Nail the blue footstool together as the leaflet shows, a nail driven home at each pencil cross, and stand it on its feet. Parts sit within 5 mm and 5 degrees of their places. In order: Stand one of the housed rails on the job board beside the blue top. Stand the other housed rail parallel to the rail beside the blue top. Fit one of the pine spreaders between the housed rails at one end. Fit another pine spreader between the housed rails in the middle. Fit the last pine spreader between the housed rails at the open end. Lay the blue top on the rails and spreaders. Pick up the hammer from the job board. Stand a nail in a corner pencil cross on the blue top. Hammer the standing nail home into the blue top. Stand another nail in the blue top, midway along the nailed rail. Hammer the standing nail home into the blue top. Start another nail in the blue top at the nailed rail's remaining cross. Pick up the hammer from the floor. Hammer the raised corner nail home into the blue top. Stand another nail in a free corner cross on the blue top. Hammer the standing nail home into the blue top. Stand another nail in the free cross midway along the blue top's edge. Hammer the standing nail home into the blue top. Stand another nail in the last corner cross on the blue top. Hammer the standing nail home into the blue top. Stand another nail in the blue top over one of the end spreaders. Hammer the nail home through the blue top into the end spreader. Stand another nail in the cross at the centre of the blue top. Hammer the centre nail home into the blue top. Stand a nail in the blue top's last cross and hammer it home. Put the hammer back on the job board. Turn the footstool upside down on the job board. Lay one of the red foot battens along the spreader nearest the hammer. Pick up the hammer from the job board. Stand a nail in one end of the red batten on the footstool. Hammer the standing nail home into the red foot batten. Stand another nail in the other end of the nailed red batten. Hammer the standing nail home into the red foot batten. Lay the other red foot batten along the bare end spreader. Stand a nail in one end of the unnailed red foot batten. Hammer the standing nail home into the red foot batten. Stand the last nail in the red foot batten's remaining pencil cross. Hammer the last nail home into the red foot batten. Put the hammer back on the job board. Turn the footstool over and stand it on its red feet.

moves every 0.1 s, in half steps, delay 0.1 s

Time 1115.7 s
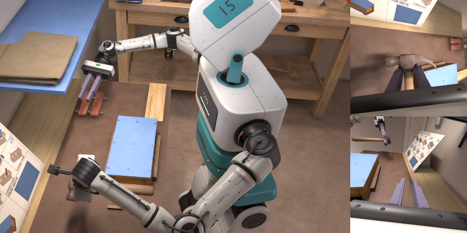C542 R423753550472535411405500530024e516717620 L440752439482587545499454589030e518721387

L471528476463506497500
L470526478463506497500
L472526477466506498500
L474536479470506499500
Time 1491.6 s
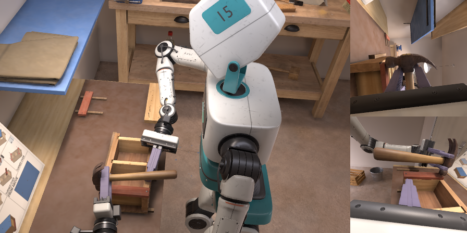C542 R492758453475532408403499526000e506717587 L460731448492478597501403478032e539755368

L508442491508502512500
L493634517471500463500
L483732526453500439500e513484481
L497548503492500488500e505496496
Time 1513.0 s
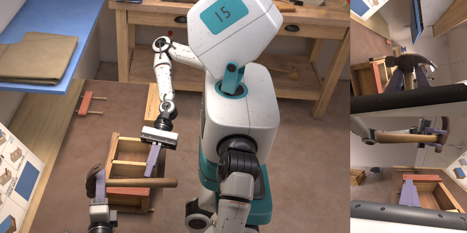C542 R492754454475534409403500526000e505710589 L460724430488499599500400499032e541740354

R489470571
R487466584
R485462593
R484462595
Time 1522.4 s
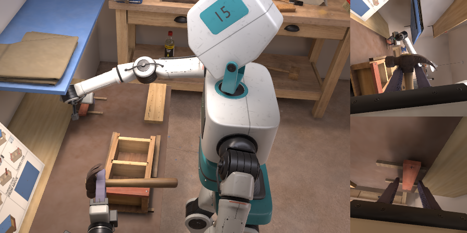C542 R418779579504571571400501506058e486709545 L460724430488500599500400500032e541740354

hold
hold
hold
R499500498
hold
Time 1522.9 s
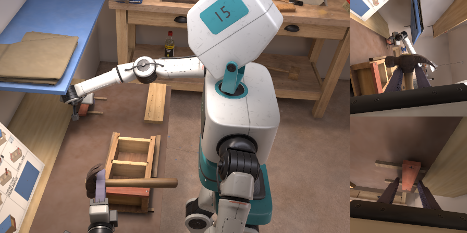C542 R418779579504571571400500505058e486709545 L460724430488500599500400499032e541740354

hold
hold
R501498502500500500460
R501498502500500500460
R500500500500500500460
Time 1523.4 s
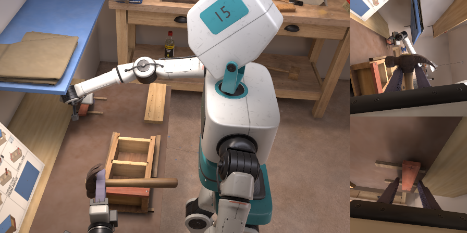C542 R418778579504571571400500505057e486709545 L460724430488499599500400499032e541740354

hold
R500500500500500500465
hold
R502492499
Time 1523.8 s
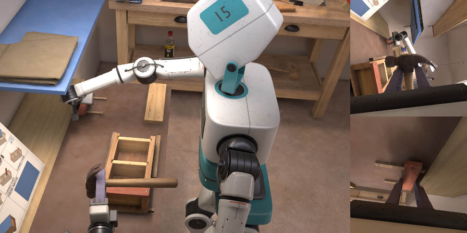C542 R418779579504571571400500505034e486709544 L460724430488499599500400499032e541740354

R504470501
R515458501
R541472497498502501500
R562490497
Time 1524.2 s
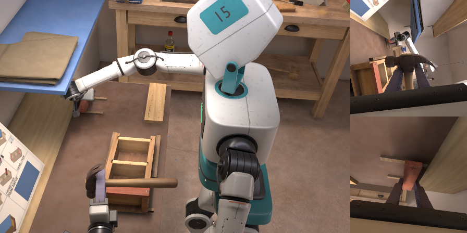C542 R422773579503571571400500505034e487700555 L460724430488499599500400499032e541740354

R575494497
R589494497
R596486493
R582462489499498498500
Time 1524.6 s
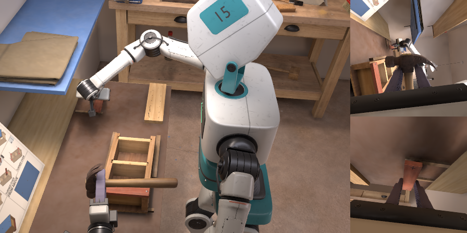C542 R440771578503571570400499505034e493692572 L460724430488499599500400499032e541740355

R562436483499494498500
R541418477501492497500
R526420469501488497500
R508446453499480498500
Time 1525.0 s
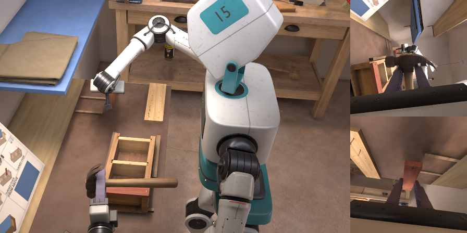C542 R450755573497571570400499497034e498681578 L460724430488499599500400499032e541740355

R495474439500470500500
R488492430500466500500
R485498427500464500500
R485500425500464500500
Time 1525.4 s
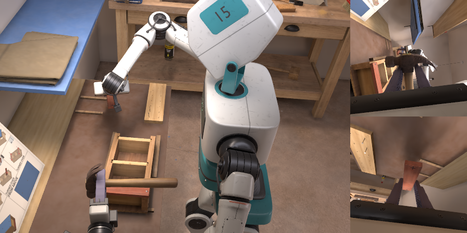C542 R448752558480571568404499473034e496678574 L460724430488499599500400499032e541740354

R487500425498464501500e488488470
R487500425498464501500e491486471
R487500425498462501500
R487500425498462501500
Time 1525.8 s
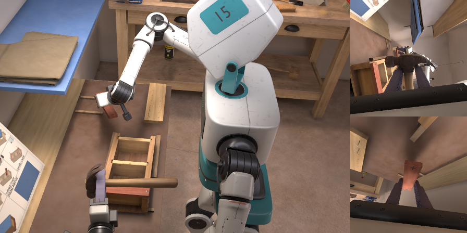C542 R445752542462571559415499447034e494676567 L460725430488500599500400499032e541740354

R487498425498464501500
R488500422500464500500
R488500422500464500500
R488500422498462501500
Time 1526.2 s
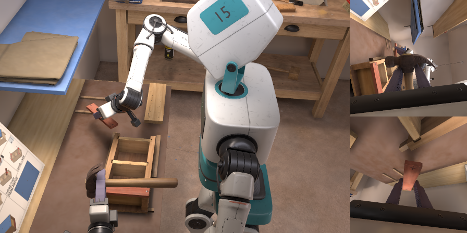C542 R442752525448571547433499426034e492675561 L460724430488500599500400499032e541740354

R488500424498462501500
R488498422498464501500
R490498421498464501500
R492500421498462501500
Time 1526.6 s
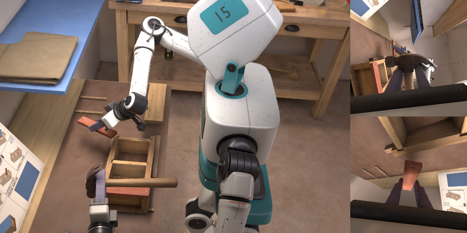C542 R440752507437571530456498410034e491675556 L460724430488500599500400499032e541740354

R492500421498462501500
R492500421498464501500
R492500421498464501500
R492500421498462501500
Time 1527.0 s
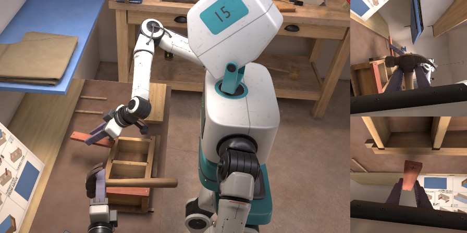C542 R438752490431571511482497402034e490675552 L460724430488500599500400499032e541740354

R492500421498462501500
R492498423499464503500
R495498426498466501500
R496498440500472500500
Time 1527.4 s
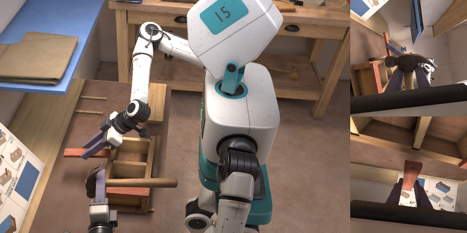C542 R436752473430571491509497400034e489676549 L460724430488500599500400499032e541740354

R497500459500480500500
R499500477498490501500
hold
hold
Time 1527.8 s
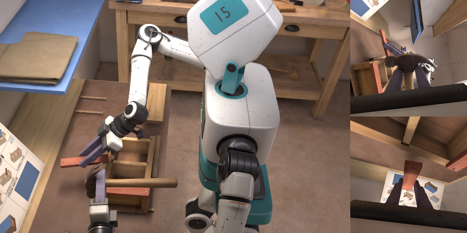C542 R435752467431571485518497402034e488677547 L460724430488500599500400499032e541740354

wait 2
B498500500
B489500500
B474500500
L506494500 B459500500
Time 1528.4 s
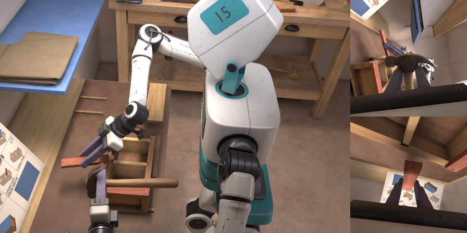C542 R438753467432571485518496402034e494677547 L462725430489500599499400500032e546740354

B449500500
R504496501 B445500499
B447500499
B454500500
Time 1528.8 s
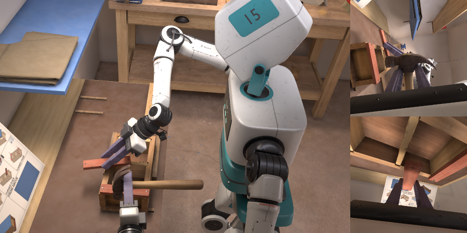C542 R461752466431571485518497402034e517677546 L485724429488499599500400499032e568740353

B466500500
B482500500
B496500495
B502500482
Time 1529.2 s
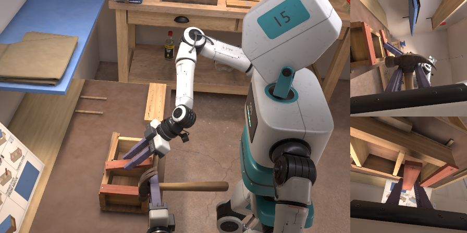C542 R474752465431571485518497402034e527677546 L498724428488499599500400499032e578740352

B502500464
R501498504 L501496504 B500500449
B499500441
B499500441
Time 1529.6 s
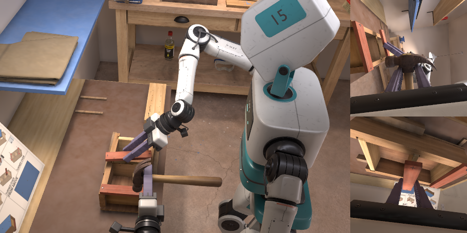C542 R472752482430571493506496400034e537677557 L492724442501499600500400499032e560740358

L500498500500500500500 B500500449
B500500463
B500500481
R501500497
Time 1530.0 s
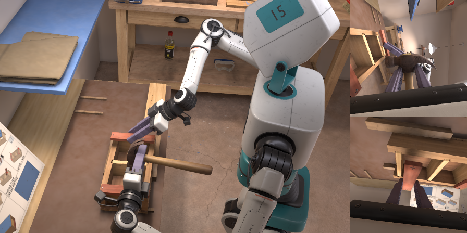C542 R475752501430571503493496400034e547677565 L488724459515500599500400500032e547740365

R501500496 L501498496
hold
hold
hold
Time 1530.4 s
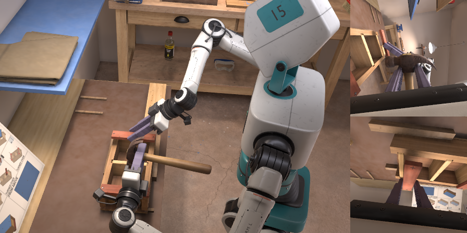C542 R475752500430571503492497400034e546677564 L488724458514500599500400500032e547740364

R503500524 L500500500
R508502546500498500500
R508512546
R505524530
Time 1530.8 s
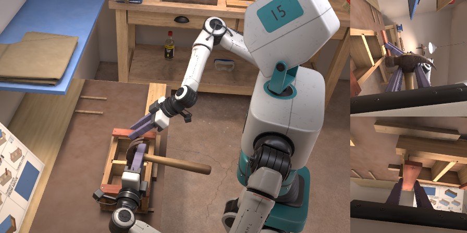C542 R476752507429571502493496400034e549677571 L488725458514500599500400500032e547740365

R502520514
hold
hold
R500498500
